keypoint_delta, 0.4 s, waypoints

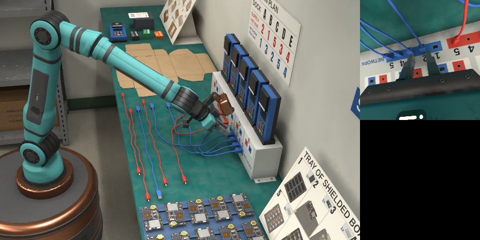R 207 1024 1408, 73 67 12, -16 0 99, 27. Base. Camera 1098, 2 57 82, 100 -3 0

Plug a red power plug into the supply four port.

R416486458469500414515500410
